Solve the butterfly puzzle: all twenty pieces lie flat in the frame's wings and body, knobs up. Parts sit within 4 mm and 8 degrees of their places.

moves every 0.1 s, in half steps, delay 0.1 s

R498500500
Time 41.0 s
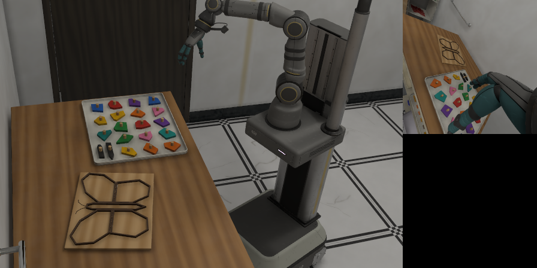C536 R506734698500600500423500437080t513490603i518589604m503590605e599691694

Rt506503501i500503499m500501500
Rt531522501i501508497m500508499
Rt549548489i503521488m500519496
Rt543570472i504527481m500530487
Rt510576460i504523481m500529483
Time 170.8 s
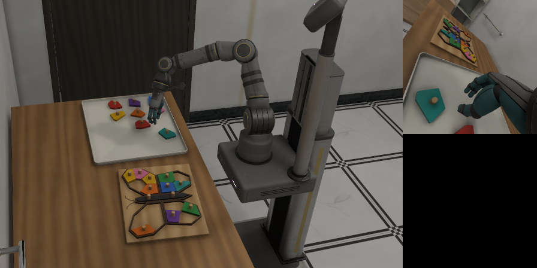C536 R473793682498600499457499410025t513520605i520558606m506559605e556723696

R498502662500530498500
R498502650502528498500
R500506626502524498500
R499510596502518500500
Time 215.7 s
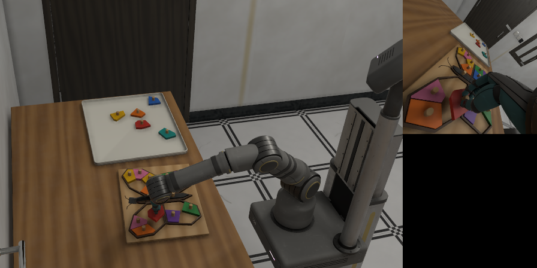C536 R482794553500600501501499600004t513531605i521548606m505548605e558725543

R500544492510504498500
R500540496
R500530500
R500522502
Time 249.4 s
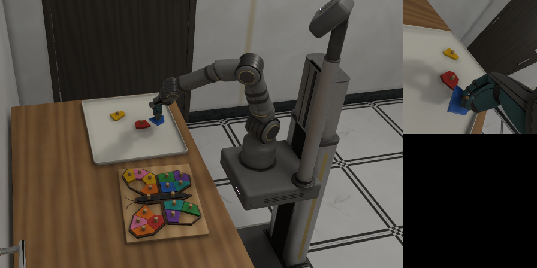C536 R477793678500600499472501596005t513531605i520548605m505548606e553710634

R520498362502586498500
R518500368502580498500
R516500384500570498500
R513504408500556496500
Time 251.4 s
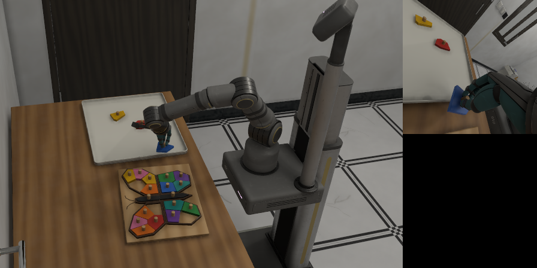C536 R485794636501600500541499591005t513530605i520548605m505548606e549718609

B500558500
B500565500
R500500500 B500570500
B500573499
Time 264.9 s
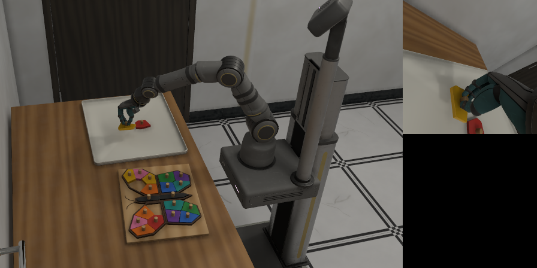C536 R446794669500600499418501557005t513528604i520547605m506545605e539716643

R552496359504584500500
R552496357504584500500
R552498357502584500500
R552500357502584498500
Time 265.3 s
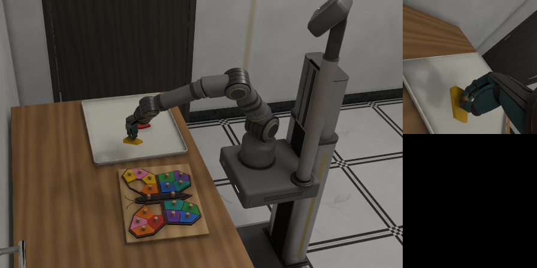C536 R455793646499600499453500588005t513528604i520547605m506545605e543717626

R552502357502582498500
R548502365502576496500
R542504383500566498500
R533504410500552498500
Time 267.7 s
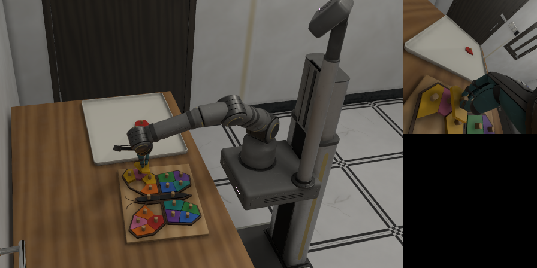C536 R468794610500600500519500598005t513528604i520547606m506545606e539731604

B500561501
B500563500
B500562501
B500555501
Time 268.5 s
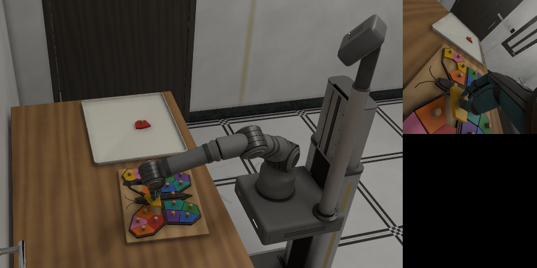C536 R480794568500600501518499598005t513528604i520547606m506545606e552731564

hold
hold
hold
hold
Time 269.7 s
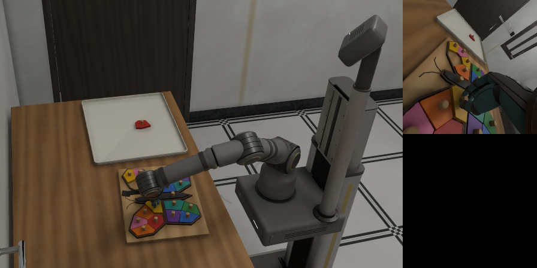C536 R481802568507600503516496599005t513528604i520547606m506545606e549736563

R498510500
hold
hold
hold
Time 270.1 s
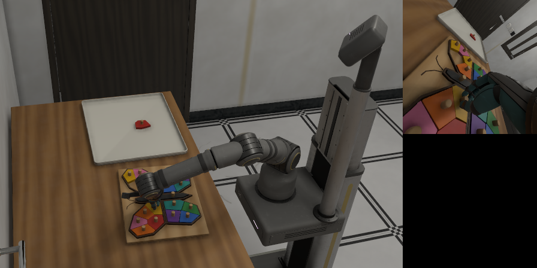C536 R481803568507600503516496599005t513528604i520547606m506545606e548737562

Rt500503499i499497499
Rt500501500i500499500m500499500
R500498502t500499500i500501500m500501500
Rt500499500i500501500m500502500
R498496502t500498500i500502500m500503500
Rt500497500i500503500m500503500
R498486502t500495500i500507500m500507500
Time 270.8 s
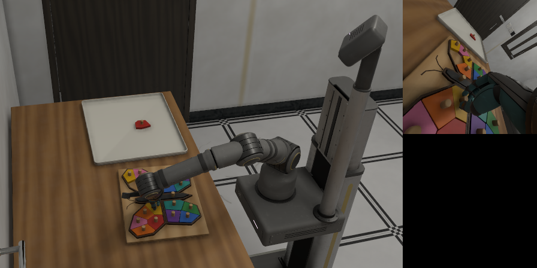C536 R481803568507600503516496599009t513526605i521549606m506547606e548736562

R500476502t500492500i500509500m500512500
R500456506500498500500t500495500m500510500
R498444514500496500500t500498500
R493450538500488500500
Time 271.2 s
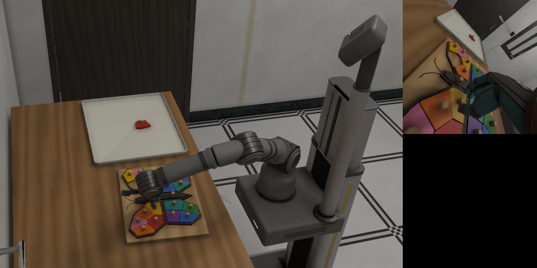C536 R480799569507600503516496599026t513520605i521558606m506558606e549734564

R489464566498482500500
R481482602498470500500
R478492632498462502500
R474498652500456502500
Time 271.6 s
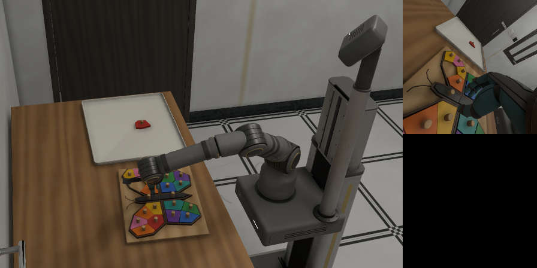C536 R478793580506600503504497600026t513520605i521559606m506559606e552727569

R472500664500452502500
R472500668498450502500
R470500670498450504500
R470500670498450504500
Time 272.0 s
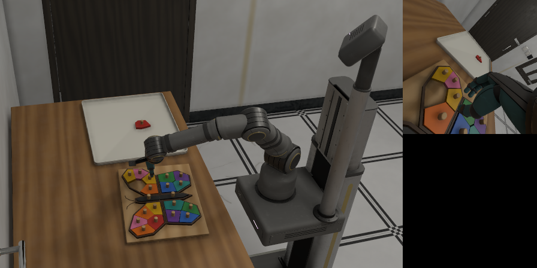C536 R474793606505600503477498597026t513520605i521559606m506559606e554719579

R470500670498450504500
R470500670498448502500
R470498672498448502500
R470498672498450504500
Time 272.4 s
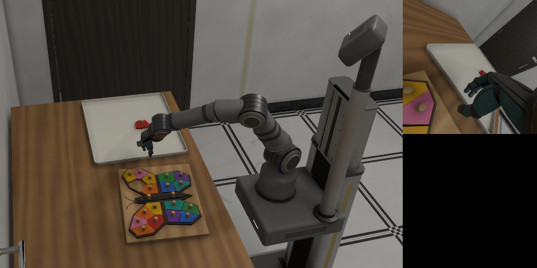C536 R469793634503600503451499587026t513520605i521559606m506559606e551717592

R470498674498450504500
R470498674498450504500
R468498672498450502500
R470498666496452502500
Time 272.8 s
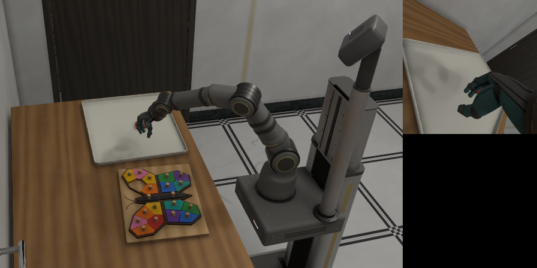C536 R464793662502600502428500569026t513520605i521559606m506559606e547720612

R472500654496456504500
R478502630496462504500
R483508600498470504500
R489524564498480504500
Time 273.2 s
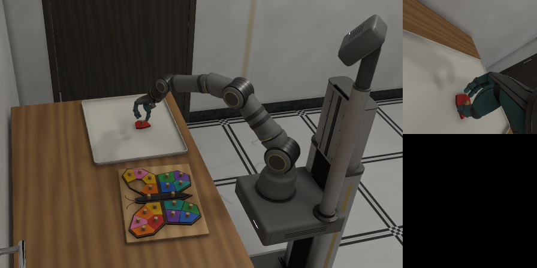C536 R460793686502600501413501550026t513520605i521559606m506559606e545730632

R494538534
R496540514
R498534504
hold
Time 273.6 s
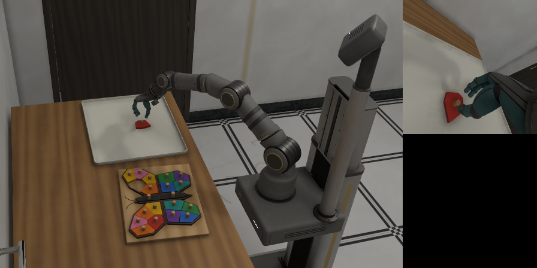C536 R459798693500600500410500544026t513520605i521559606m506559606e544735637

R500510498
hold
hold
hold
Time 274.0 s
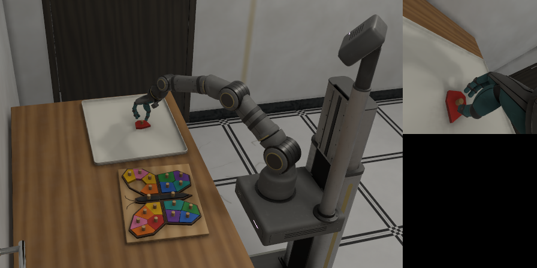C536 R459801693500600500410500544026t513520605i521559606m506559606e544736637

hold
hold
hold
R500500498
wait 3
R500512498t500504500i499495500m500496500
R500526498t500506500i499493500m500494500
R500530500i500493500m500494500
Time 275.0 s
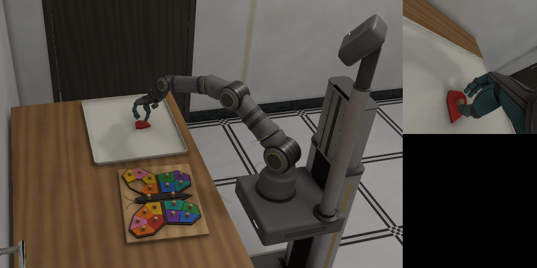C536 R459802692500600500410500544022t513522605i520557606m506557606e544736637

R500522500t500505500i500493500m500494500
R500510500t500505500i500493500m500494500
Rt500505500i500493500m500494500
Rt500505500i500492499m500494499
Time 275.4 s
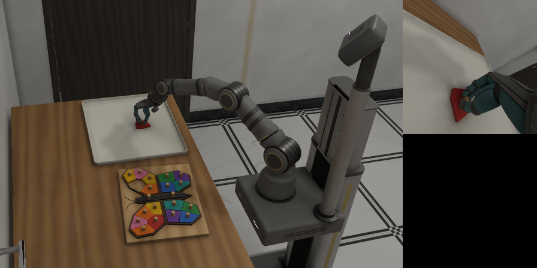C536 R459805692500600500410500544008t513528605i520548606m506550606e543737638

Rt500502499i500497499m499498499
Rt500506498i499497498m499497498
Rt501508497i499498498m499497498
R500494500t501509497i499496498m500496498
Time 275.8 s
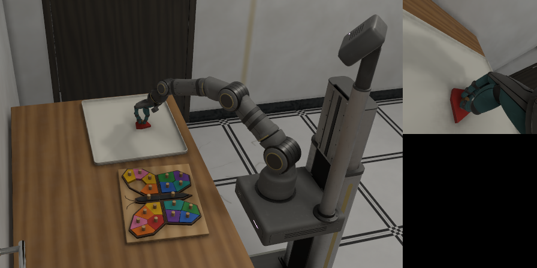C536 R459806692500600500410500544005t513529605i520545605m505548605e543737638

R500482500i499496499
R500462498m500495498
R500442494t500507498
R500434480500506500500
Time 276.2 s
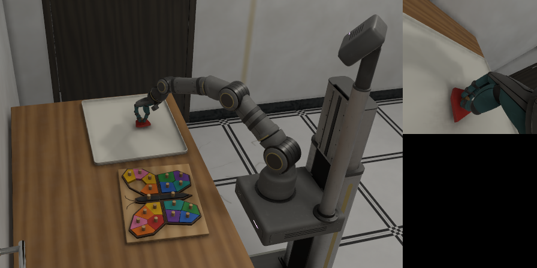C536 R459801692500600500410500544004t513530604i521545606m505548605e544735637

R501442456500514500500
R503460422500526498500
R505478388500538498500
R506492358500546498500
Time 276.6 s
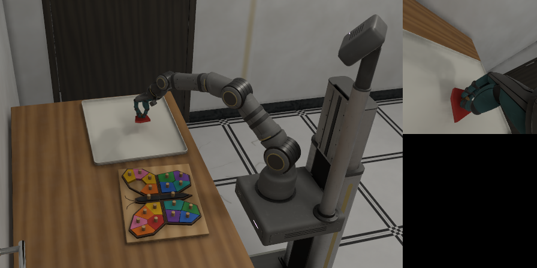C536 R459794684500600500415500552004t513529604i521545606m505548605e545729631

R506496340500554500500
R508498330500556500500
R508498326500558500500
R510498326500558500500
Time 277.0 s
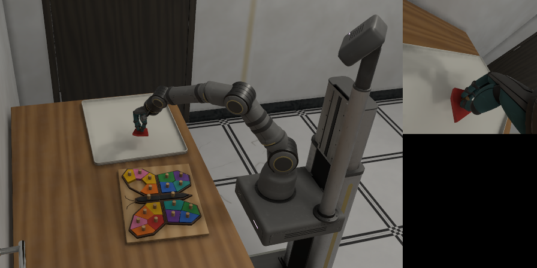C536 R460793655500600499437501577004t513529604i521545606m505548605e545720604

R508498326502560498500
R508498326502560498500
R508498324502560498500
R508498328502558498500
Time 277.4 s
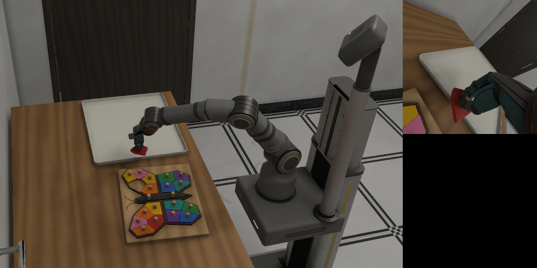C536 R462793630500600499462501592004t513529604i520545606m505548605e546721589

R508500338502554498500
R506504360500546498500
R505510388500536498500
R503514422500526498500
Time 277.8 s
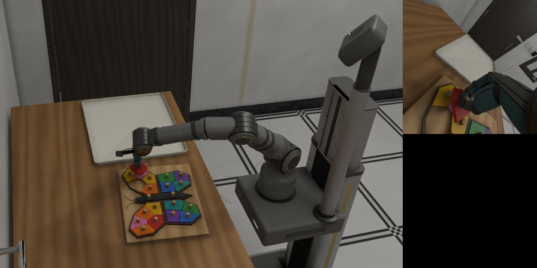C536 R463793604500600500491500600004t513529604i521545606m505548605e545727577

R501518456
R502516482
R502510496498502500500
hold
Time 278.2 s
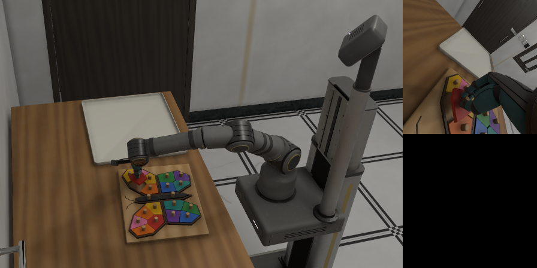C536 R463796597500600500500500600004t513529604i521545606m505548605e543732573

R500500500
hold
hold
R498512502506488502500
R496524502510478502500
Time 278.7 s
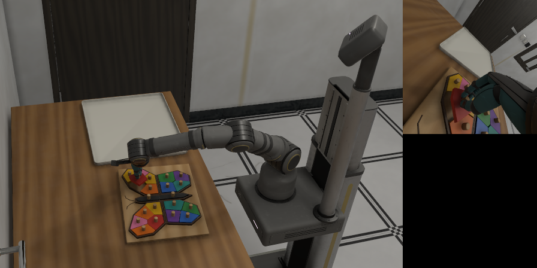C536 R463796597500600500499500600004t513529604i521545606m505548605e543732573

R496534500510478502500
R498534502
R500528502
R500522502
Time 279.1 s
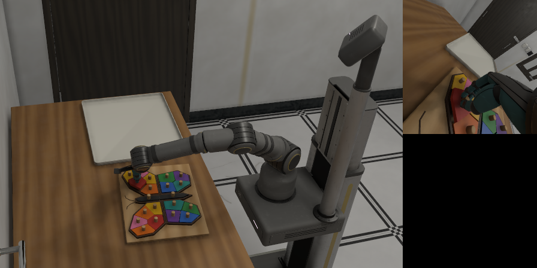C536 R463801597499600504489495599004t513529604i521545606m505548605e544733571

R500514500
R498510500
hold
R500502502
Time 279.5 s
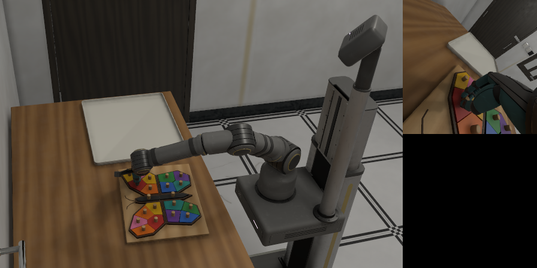C536 R463804597499600505489495599004t513529604i520545606m505548605e543734571

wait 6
R500502502
hold
hold
R500500502t500505499i499497499m500497499
Rt500502500i500499500m500499500
R500498502t500499500i500501500m500501500
R500498502i500502500m500501500
Rt500498500i500502500m500502500
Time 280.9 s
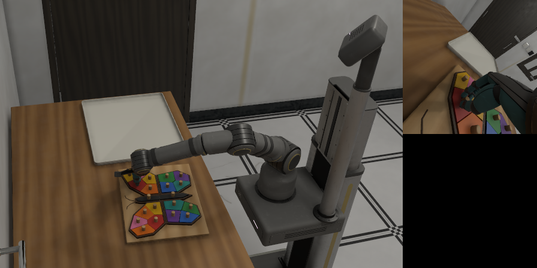C536 R463804597499600504489495599006t513528605i521545606m505548606e544733571

R498496502t500498500i500503500m500503500
R498486500t500494500i500507500m500506500
R500472500t500490500i500514500m500511500
R500450500t500485500i500517500m500515500
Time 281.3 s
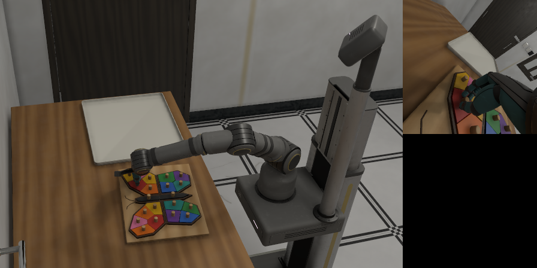C536 R463803597499600504489495599012t513525605i521549606m505552606e543733571

R500430502t500484500i499518500m500516500
R500416502t500490500
R504410502498498500500
R522410504498490500500
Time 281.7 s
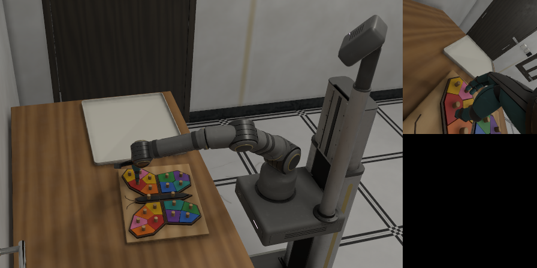C536 R463791597499600504489495599048t513509605i520570606m505570606e546729573

R544410509498478500500
R580414515498462500500
R610426521498450498500
R630450522498440498500
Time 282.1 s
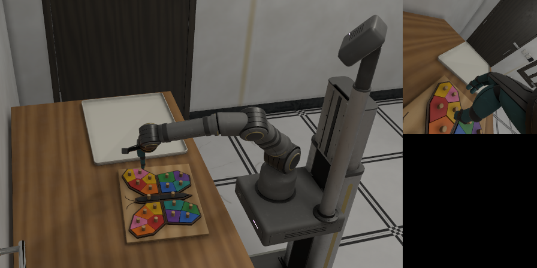C536 R469778598498600503479496598050t513508605i520571606m505571606e555720576

R636478524498436496500
R632498522496436494500
R624504520498438494500e611506713
R604502517498448496500e592530673
